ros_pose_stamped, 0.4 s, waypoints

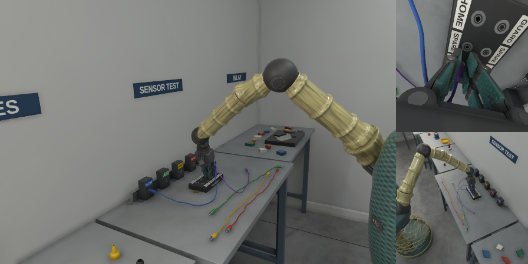R 744 -505 61, -14 -31 -94, 90 -43 1, 13. Base. Camera 666 799 590, 9 -97 -23, -100 -9 -4
pose: {position: {x: 0.7439, y: -0.5046, z: 0.0610}, orientation: {x: 0.835, y: 0.523, z: -0.141, w: 0.096}}
gripper: {position: 0.0129}
base: {forward: 0.0000, left: 0.0000, turn_left: 0.000}

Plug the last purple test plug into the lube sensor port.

pose: {position: {x: 0.7437, y: -0.5045, z: 0.0618}, orientation: {x: 0.835, y: 0.523, z: -0.142, w: 0.096}}
gripper: {position: 0.0279}
